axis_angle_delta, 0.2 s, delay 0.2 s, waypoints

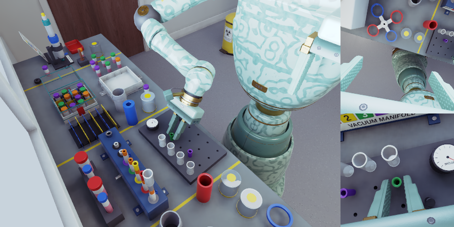R 469 -86 46, 54 0 -84, 0 -100 0, 22. L 444 258 410, 0 0 -100, 0 -100 0, 110. Base. Camera 768 296 657, -41 -55 -73, -77 64 -4

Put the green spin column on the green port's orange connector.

right position: 0.0 0.0 0.2; gripper: 1.0
left position: 0.0 0.0 0.0
base: 0.0 0.0 0.0
